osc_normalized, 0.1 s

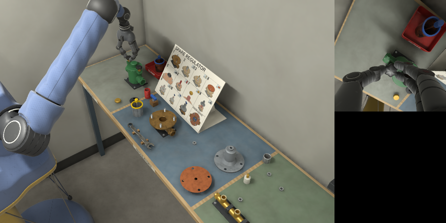R 862 128 155, 0 0 -100, 32 -95 0, 20, tips 0 -22 175, 15 19 177, -15 24 177. Base. Camera -140 -1196 1233, 51 52 -68, 70 -72 -2

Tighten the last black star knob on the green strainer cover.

[0.003, -0.004, -0.002, 0.000, -0.001, -0.331, 0.93, 0.000, 0.000, 0.000, 0.000, 0.000, 0.000, 0.000, 0.000, 0.000, 0.000, 0.000, 0.000]
